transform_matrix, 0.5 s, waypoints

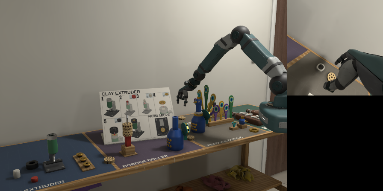R 578 -362 930, 16 11 -98, 62 -78 2, 45, tips 15 6 124, 15 88 125, 6 43 74. Base. Camera 431 1407 1328, 22 -96 -19, -98 -22 -2
matrix: 0.764 0.624 0.161 0.578 0.615 -0.781 0.109 -0.362 0.194 0.016 -0.981 0.930; gripper: 0.045; thumb: 0.015 0.006 0.124; index: 0.015 0.088 0.125; middle: 0.006 0.043 0.074
base: 0.000 0.000 0.000

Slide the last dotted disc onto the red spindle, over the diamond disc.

matrix: 0.762 0.641 0.093 0.574 0.636 -0.768 0.077 -0.420 0.121 0.000 -0.993 0.861; thumb: 0.015 0.007 0.124; index: 0.015 0.086 0.125
